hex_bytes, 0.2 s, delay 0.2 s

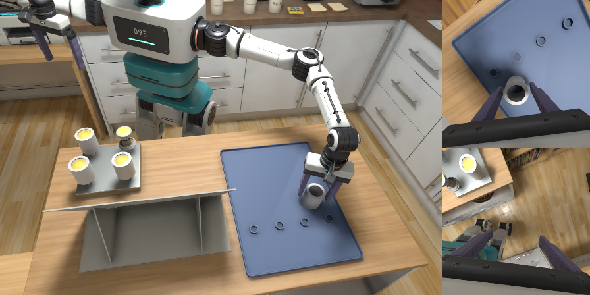R -529 604 916, 0 100 0, -94 0 35, 128. L 334 790 505, 0 100 0, -97 0 25, 75. Base. Camera 837, 3 75 66, 100 -5 0

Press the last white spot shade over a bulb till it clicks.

800800800800800800000800800800800800800A04800800800
